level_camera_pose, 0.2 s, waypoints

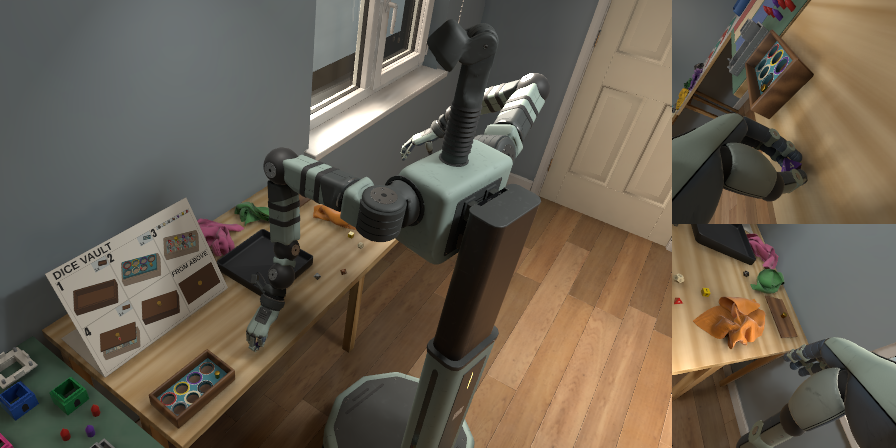R 362 982 1644, -2 100 -1, -100 -2 8, 81, tips 13 -10 103, 18 89 104, 3 90 105, -11 90 102. L -123 1173 956, 0 100 0, 46 0 89, 8, tips 13 -28 105, 20 -46 106, 5 -51 106, -8 -34 50. Base. Camera 1194, 5 62 79, 100 -8 0
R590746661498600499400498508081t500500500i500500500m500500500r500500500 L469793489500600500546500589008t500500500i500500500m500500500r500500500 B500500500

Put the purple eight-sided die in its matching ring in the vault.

R590745661 L469791489499600500547500589000t500494498i500502499m500504499r500500499
